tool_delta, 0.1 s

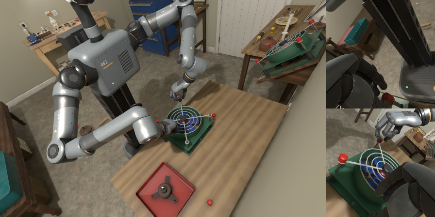R -95 585 377, 0 100 0, 53 0 85, 30, tips 17 24 123, 26 70 125, 6 70 124, -13 40 66. L -23 598 634, 0 100 -1, 100 0 4, 19, tips 17 -29 124, 25 -66 125, 6 -64 125, -13 -40 64. Base. Camera 731, -15 72 68, 98 20 0

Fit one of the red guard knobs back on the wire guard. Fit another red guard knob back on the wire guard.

R455476508500499530499t500500500i500500500m500500500r500500500 L501498495500500500491t500494500i500505500m500505500r500500503 B500500500
